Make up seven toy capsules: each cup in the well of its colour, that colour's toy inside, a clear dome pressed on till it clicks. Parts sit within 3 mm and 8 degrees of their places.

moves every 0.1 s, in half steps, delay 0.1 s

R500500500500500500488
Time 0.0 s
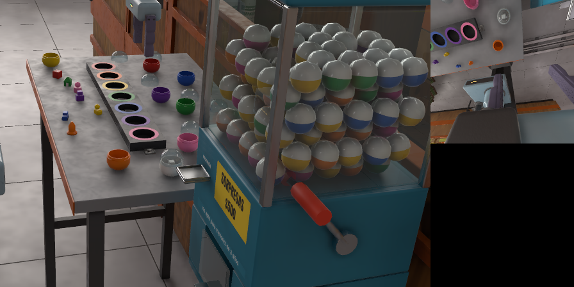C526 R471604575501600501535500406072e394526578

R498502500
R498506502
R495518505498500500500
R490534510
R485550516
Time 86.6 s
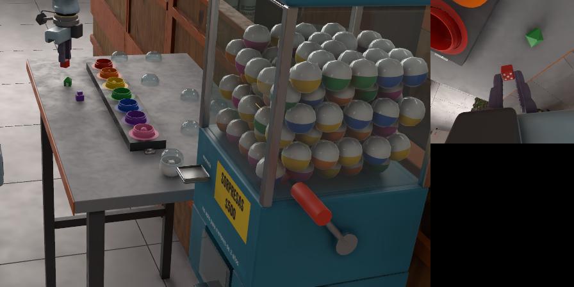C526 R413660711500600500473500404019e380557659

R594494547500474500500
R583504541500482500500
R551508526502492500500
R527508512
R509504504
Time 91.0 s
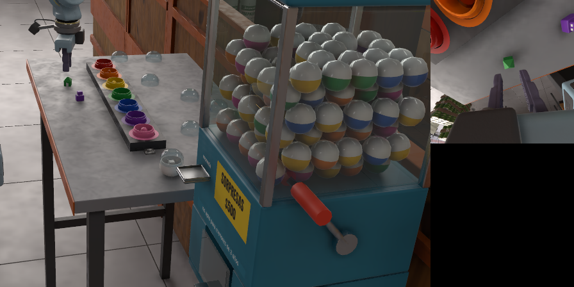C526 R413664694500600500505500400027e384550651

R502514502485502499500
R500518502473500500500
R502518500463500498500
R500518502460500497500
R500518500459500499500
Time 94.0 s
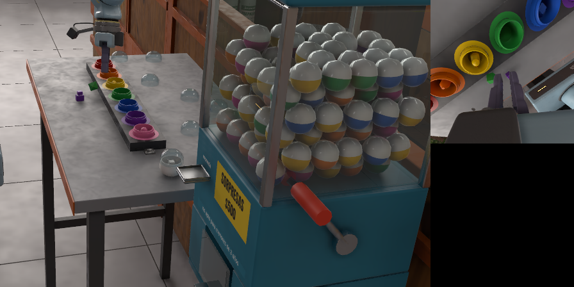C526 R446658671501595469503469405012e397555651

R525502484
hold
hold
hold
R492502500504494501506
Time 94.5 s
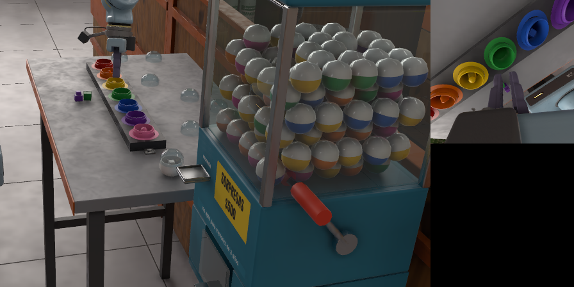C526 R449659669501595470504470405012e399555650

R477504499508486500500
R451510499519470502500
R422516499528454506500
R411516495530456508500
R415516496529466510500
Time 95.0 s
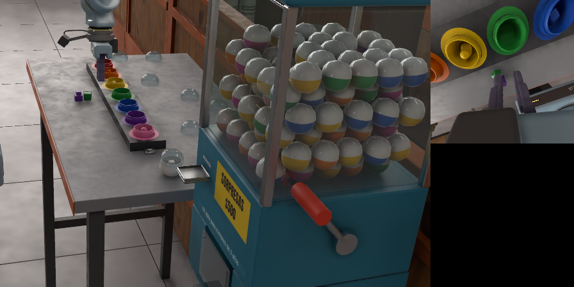C526 R434662668503599489532488406018e396546641

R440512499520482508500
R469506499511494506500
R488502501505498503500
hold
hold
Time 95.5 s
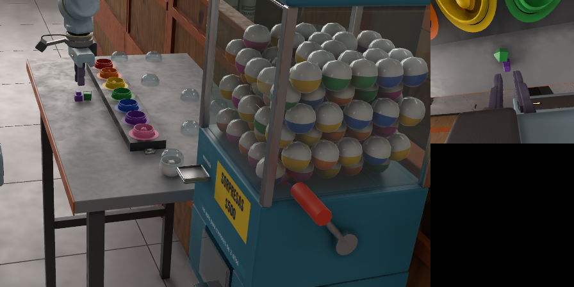C526 R425663668500600500541500409018e397543636

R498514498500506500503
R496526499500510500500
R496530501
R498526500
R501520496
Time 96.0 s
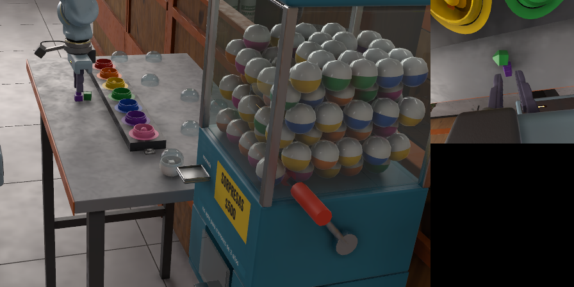C526 R424669668500600500537500407021e399546639

R503514493
hold
hold
hold
R500500500500500500489
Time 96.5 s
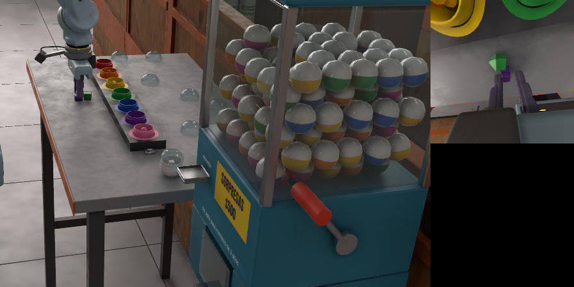C526 R425671667500600500537500407021e400547640

hold
hold
hold
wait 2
R500490500
R500474500
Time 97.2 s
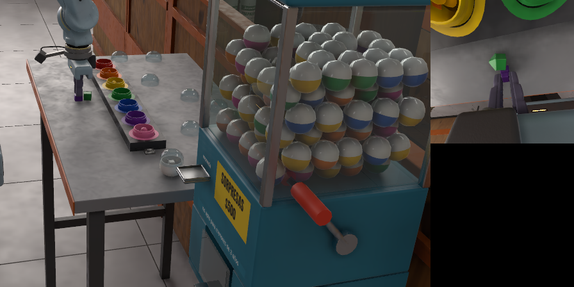C526 R425670667500600500537500407011e400547639

R502452500
R509438494
R526450478
R543472462
R562490445
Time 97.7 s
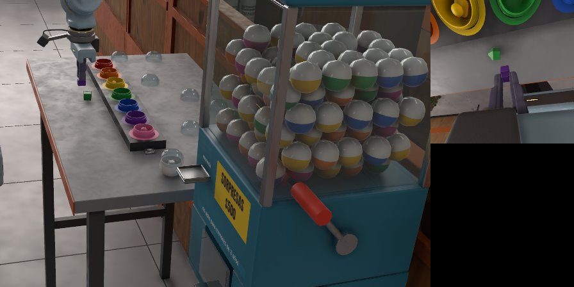C526 R430658663500600500537500407011e397540630

R575498432
R582500426
R584500426
R582500426
R582502426
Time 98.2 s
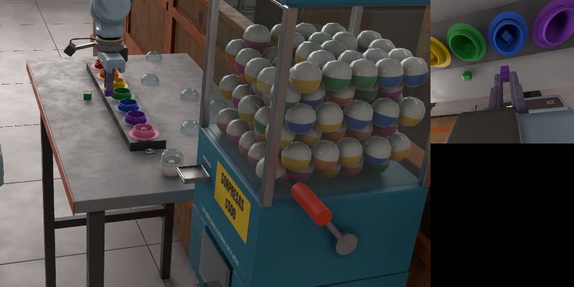C526 R452658643500600500537500407011e410541620

R574506434
R562508445
R539506465
R519504484
R507502494
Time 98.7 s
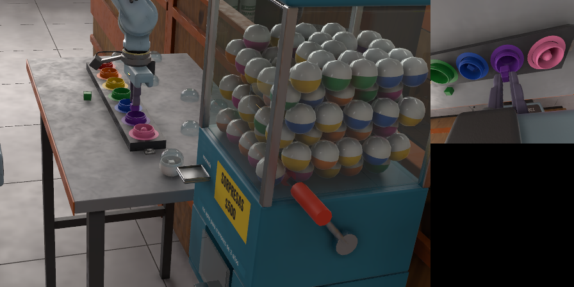C526 R465659631500600500537500407011e418543614

hold
R500500500
hold
R500502500
R500512500
R500522500
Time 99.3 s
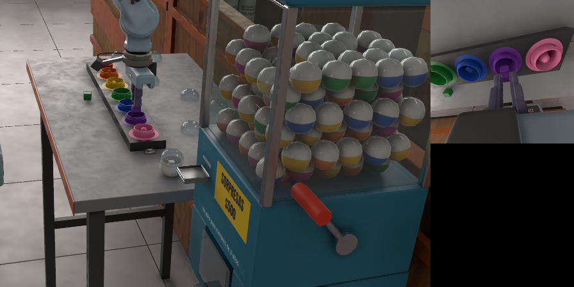C526 R466661631500600500537500407011e420544614

R500526500
R500526500502500500500
R500524500
R500520500
R498516500
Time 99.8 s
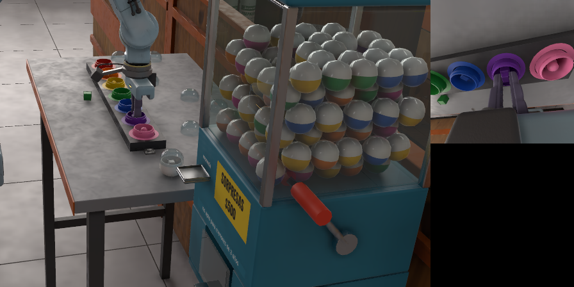C526 R466667631500600500537500407011e424548615

R500510500
R500504500
R500502500500500500503
hold
hold
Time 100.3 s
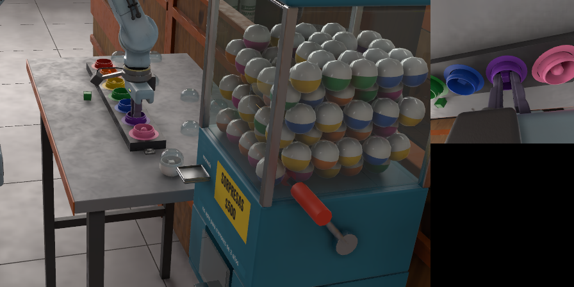C526 R466669631500600500537500407014e425549615

R500498500
R498498502
hold
hold
hold
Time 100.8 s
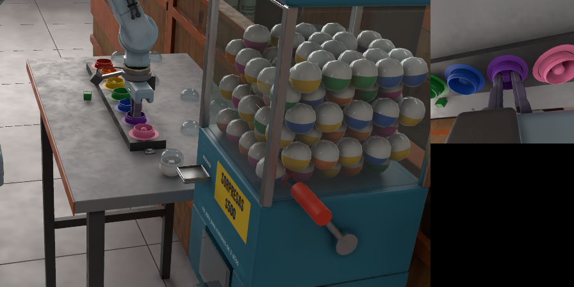C526 R465669631500600500537500407014e425549615

R500488500
R500476500
R500468500500502500500
R497470503500506500500
R491478514500520500500
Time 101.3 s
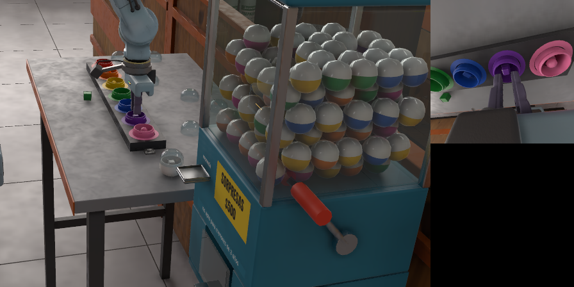C526 R465663631500600500535500406014e421545614

R481492525500536500513
R473500537498550500500
R467502544498558500500
R461502548500562500500
R463500547500562500500
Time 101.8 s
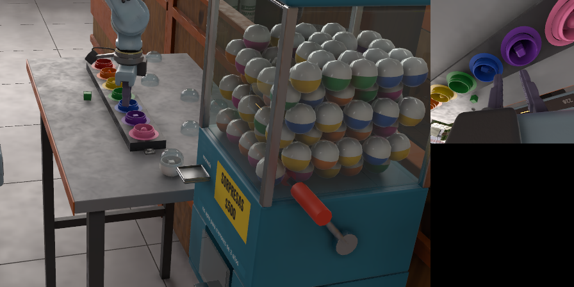C526 R459662640500600500495500400027e415544622

R463498547500560500500
R464500549500562500500
R463502547500562500500
R464502549500562500500
R463500547500560500500
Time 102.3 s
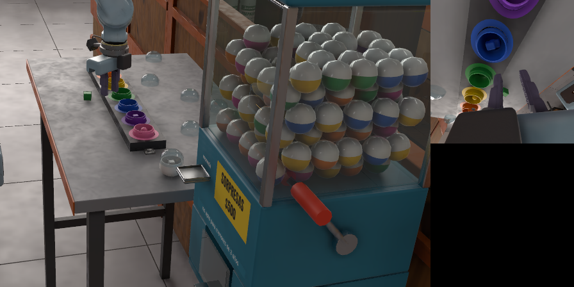C526 R448662654500600500436500423027e402545636

R463500547500562500500
R463500547500560500500
R465500547500556500500
R468504542500546500500
R473508535500530500500
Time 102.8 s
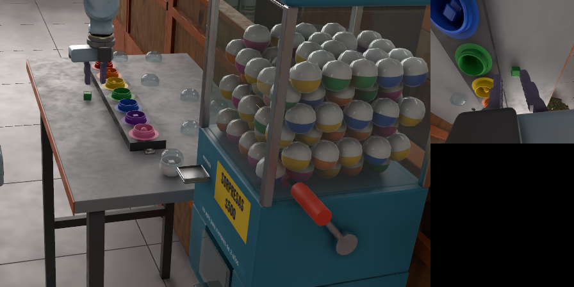C526 R438662667500600500406500466027e390548647

R483508524500516500500
R490506512
hold
R500500500500500500500
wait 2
R500502500496502499503
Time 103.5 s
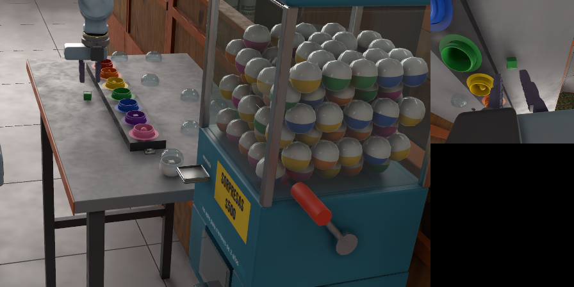C526 R435663670500600500404500473027e387550649

R498502498489506498500
R496506499479512497500
R495510497472518494500
R496520499474516493500
R497528497478514495500
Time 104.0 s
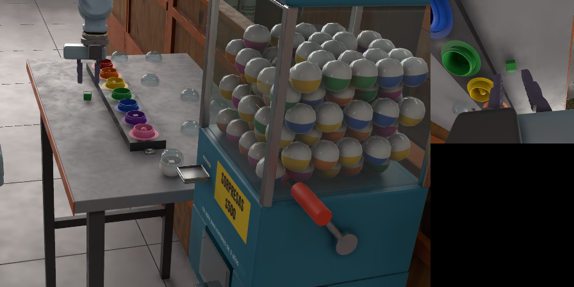C526 R434665670502599484401500483030e379558660

R500538498487508499500
R500542500
R500530500
R498514498
R494506499
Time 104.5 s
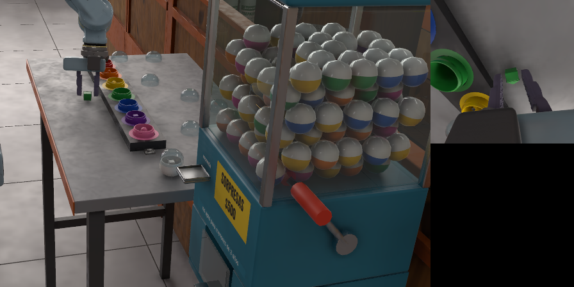C526 R434674670503597476401500488030e380565665

R494502499
R494500499
R498498498500500500486
R500500500
R500500500
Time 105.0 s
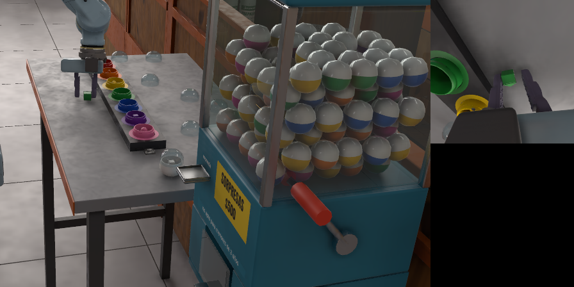C526 R433674670503597476401500488029e379564665

hold
hold
R500500500500500500496
hold
hold
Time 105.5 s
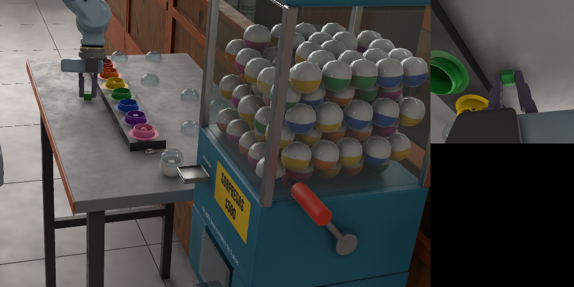C526 R433674670503597476401500488019e379564665

R500492500
R500478500
R500456500
R500436500
R500434500502498500500
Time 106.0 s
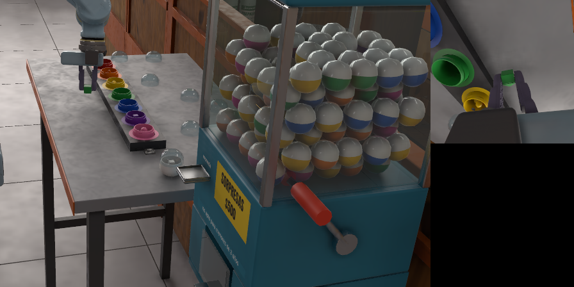C526 R433665670503597476401500488019e376559661

R498448500508496500500
R494472499519492502500
R491490498532488505500
R490498500539484510500
R488500501541484511500
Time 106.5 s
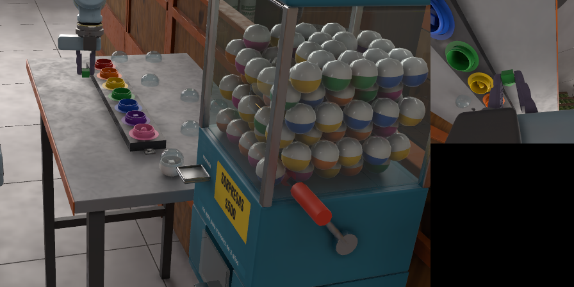C526 R432658669501600494402500481019e378549652

R487500499541484511500
R487498499539484512500
R487498499538484512500e564482439
R487498499538484514500e564492445
R487500499540482516500
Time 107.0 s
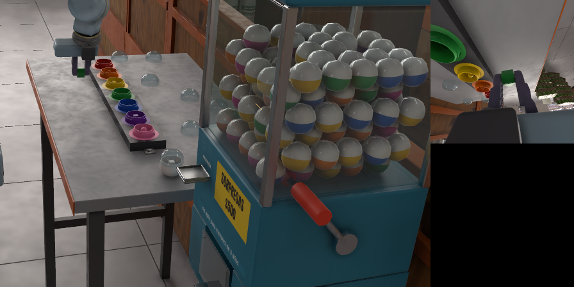C526 R428658669489595529406500466019e395540633

R487498499539482518500
R485498499539482518500
R485498499539482520500
R487498499538484522500
R487498499538484522500
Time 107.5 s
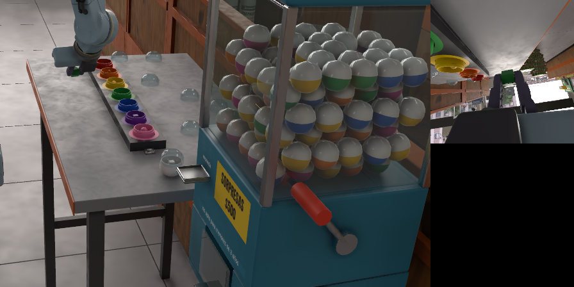C526 R424657669465573559413500450019e416545620

R489506498531486520500
R491516498524488515500
R496536499514492509500
R498556500
R500560502
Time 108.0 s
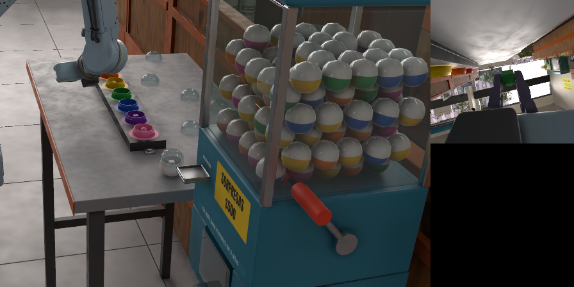C526 R423665668452556568418500442019e432557619

R500550500500500500500
R500532498
R500516500
R500504500
hold
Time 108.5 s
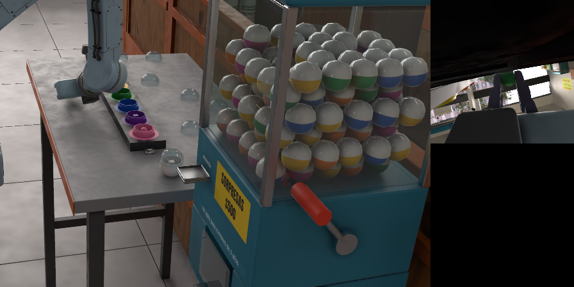C526 R423673668452556568418500442019e437564621

hold
hold
hold
R500500500500500500511
hold
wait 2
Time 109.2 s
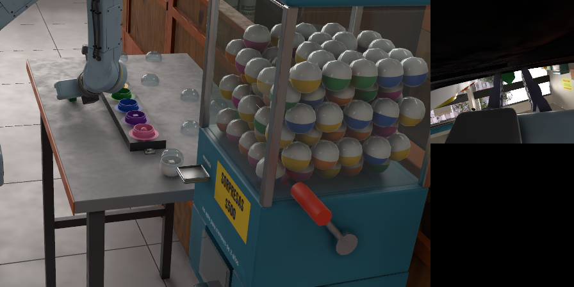C526 R423673668452556568418500442030e437564621

R500498500
R502492502
R505482505
R505462503
R502444502
R500450500495500497500
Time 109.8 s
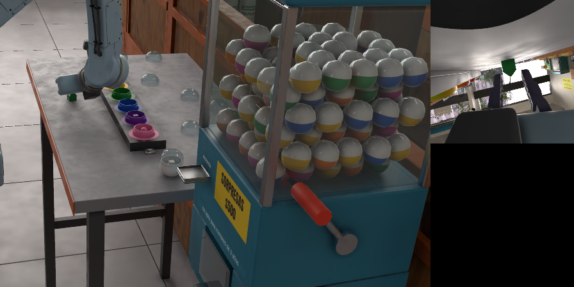C526 R423666669452556568418500442030e432557619

R500466500488500492500
R500484500480500486500
R500494498473500479500
R502500498469500478500
R502502498466500477500
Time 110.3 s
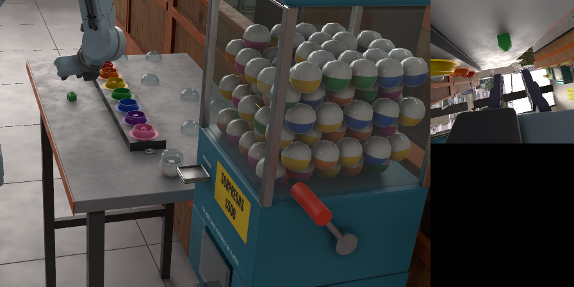C526 R423660669459569559418500443030e421548621

R502502500466500477500
R500502500466500477500
R502502498468500476500
R502502498468500476500
R502500498466500477500
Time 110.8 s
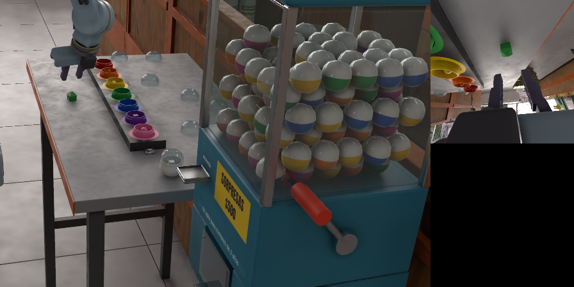C526 R424660668476591534418500442030e404542629

R502500500466500477500
R502502500469500478500
R502502498471500480500
R502500498478500484500
R500500500488500490500
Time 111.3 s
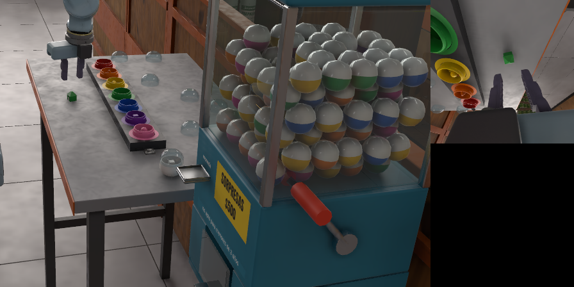C526 R424660668497600504419500442030e384543642

R502500500495502495500
hold
R500500498
hold
R500502500498498502500
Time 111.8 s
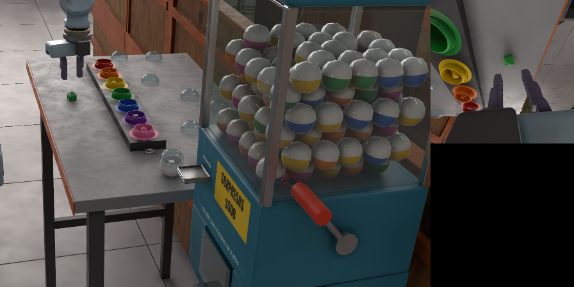C526 R424660668500600500418500443030e382544644

R498510500495498505500
R498520500490496512500
R498526500484496522500
R500526500480500529500
R500524500476500532500
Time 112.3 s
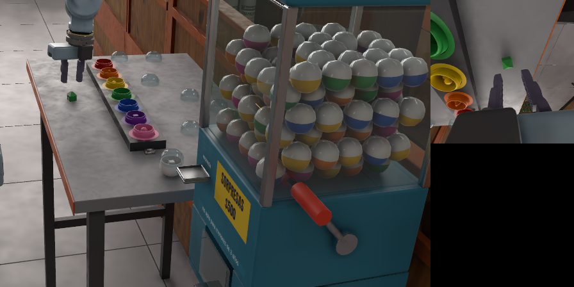C526 R424664668488599491420485441030e387550650

R502524500475500534500
R500522500475500534500
R500522500476500532500
R500518500483500524500
R500514498489502517500
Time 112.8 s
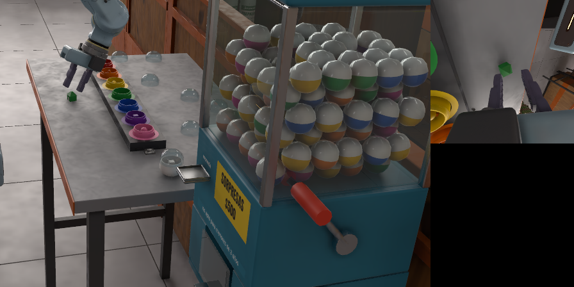C526 R424671668460587470430450449030e399565659

R495510495493500508500
R492508493
R493502497500500500500
R498500498500500500482
R500500500500500500500
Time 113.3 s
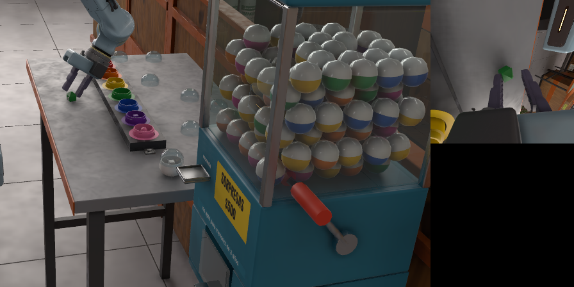C526 R423672667455583467433444451030e400567660

hold
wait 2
R500500500500500500496
hold
hold
R504490499502498498500
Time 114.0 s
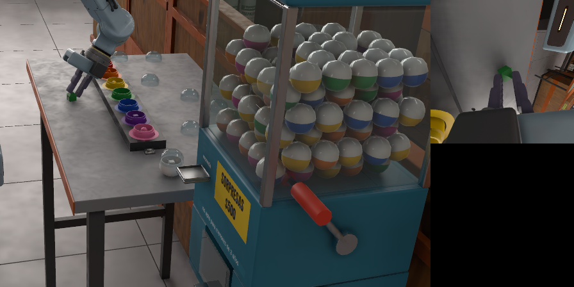C526 R423672667455583467433444451016e400567660

R510474500503494495500
R531450499508482492500
R555436500513468487500
R584444498517456484500
R602466498517452486500
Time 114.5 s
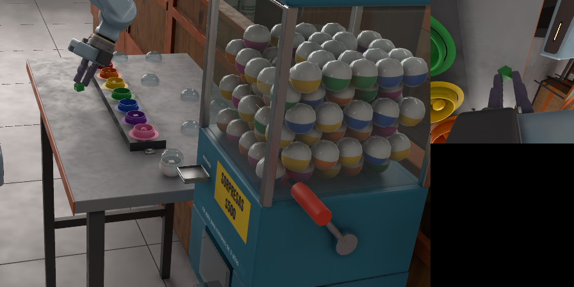C526 R432661667468589467439454435016e399558653

R600490498516460488500
R584502498516472488500
R553506498512486491500
R529506500509494494500
R510504500
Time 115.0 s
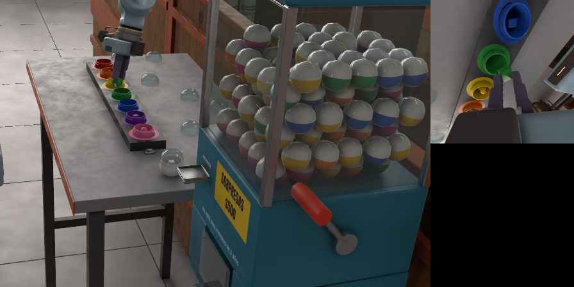C526 R453659666486595473456469416016e406558650

hold
hold
hold
R498512500
R498522500
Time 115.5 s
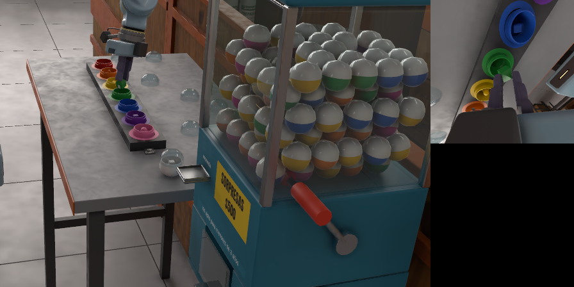C526 R454660666487596474456470415016e406558649

R498524500
R500522500
R500522500
R500520500
R500514500
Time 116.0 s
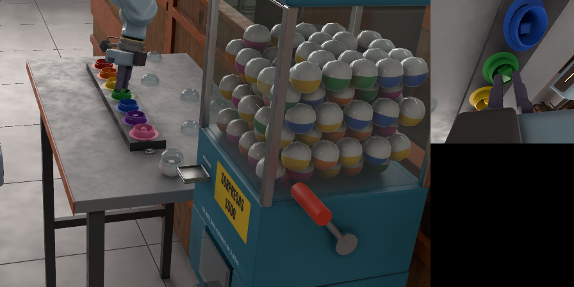C526 R453667666487595473456470415016e408562652

R500508500
hold
R500500500500500500510
R500500500500500500504
hold
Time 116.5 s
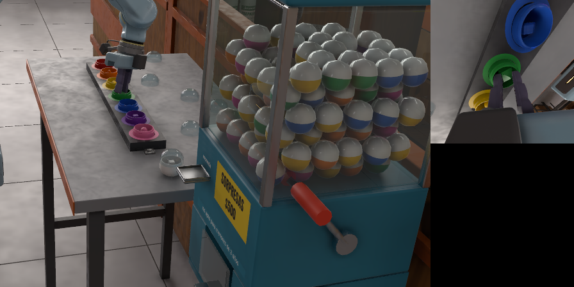C526 R453668666486595474456470415020e408562652

hold
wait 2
R500488500502500500500
R500476502506500499500
R500470502511500495500
R502476508516498490500
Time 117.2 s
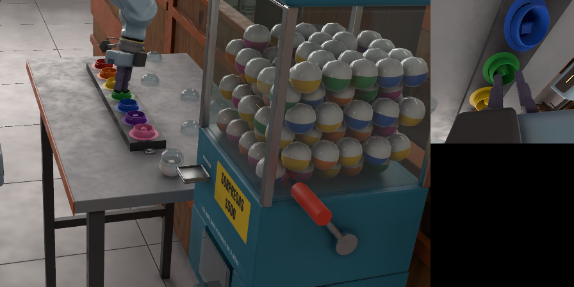C526 R453664666487596477455473414020e407559649

R508486527520492489500
R515496550523486491540
R524502572523480491500
R527502586519476492500
R530502596515474495500
